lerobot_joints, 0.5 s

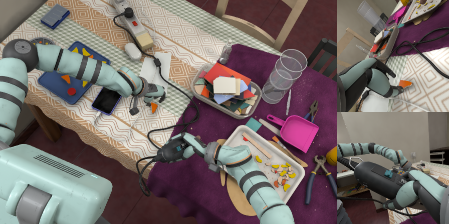R joints 99 56 -104 93 -7 58 114, 445 -24 155, -73 49 -48, 48 86 16, 14, tips 7 15 106, 21 47 104, 4 34 92. L joints 87 59 -88 98 69 -46 60, 594 142 35, 1 1 -100, -88 47 0, 16, tips 12 -20 105, 13 -59 106, 5 -36 63. Torso joints 171. Base. Camera 126 -202 1155, 38 23 -90, 63 -77 7
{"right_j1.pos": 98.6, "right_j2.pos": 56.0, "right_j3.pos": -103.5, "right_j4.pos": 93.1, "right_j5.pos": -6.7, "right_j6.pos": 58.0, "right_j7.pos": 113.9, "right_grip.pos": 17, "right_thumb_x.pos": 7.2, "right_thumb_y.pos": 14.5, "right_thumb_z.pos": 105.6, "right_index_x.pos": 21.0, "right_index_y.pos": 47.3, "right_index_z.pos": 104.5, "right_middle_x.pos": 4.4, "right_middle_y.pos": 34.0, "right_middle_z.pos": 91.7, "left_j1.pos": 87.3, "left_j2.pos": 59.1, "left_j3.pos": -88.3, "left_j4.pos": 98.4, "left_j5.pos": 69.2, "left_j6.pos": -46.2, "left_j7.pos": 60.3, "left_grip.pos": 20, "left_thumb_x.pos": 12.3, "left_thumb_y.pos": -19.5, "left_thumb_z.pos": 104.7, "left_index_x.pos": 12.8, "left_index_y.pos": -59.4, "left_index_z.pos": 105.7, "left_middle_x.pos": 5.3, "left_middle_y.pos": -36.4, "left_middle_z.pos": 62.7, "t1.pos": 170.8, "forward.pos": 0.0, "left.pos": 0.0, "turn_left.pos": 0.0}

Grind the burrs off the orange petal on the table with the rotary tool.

{"right_j1.pos": 98.9, "right_j2.pos": 56.1, "right_j3.pos": -103.6, "right_j4.pos": 93.2, "right_j5.pos": -6.7, "right_j6.pos": 57.9, "right_j7.pos": 114.1, "right_grip.pos": 0, "right_thumb_x.pos": 10.0, "right_thumb_y.pos": 29.7, "right_thumb_z.pos": 104.9, "right_index_x.pos": 16.9, "right_index_y.pos": 33.2, "right_index_z.pos": 98.8, "right_middle_x.pos": 5.1, "right_middle_y.pos": 29.4, "right_middle_z.pos": 87.0, "left_j1.pos": 85.2, "left_j2.pos": 57.7, "left_j3.pos": -88.4, "left_j4.pos": 96.2, "left_j5.pos": 68.1, "left_j6.pos": -43.9, "left_j7.pos": 58.6, "left_grip.pos": 19, "left_thumb_x.pos": 12.7, "left_thumb_y.pos": -20.1, "left_thumb_z.pos": 104.5, "left_index_x.pos": 12.5, "left_index_y.pos": -59.8, "left_index_z.pos": 106.0, "left_middle_x.pos": 5.3, "left_middle_y.pos": -36.4, "left_middle_z.pos": 62.8, "t1.pos": 170.9, "forward.pos": 0.0, "left.pos": -0.1, "turn_left.pos": 0.0}
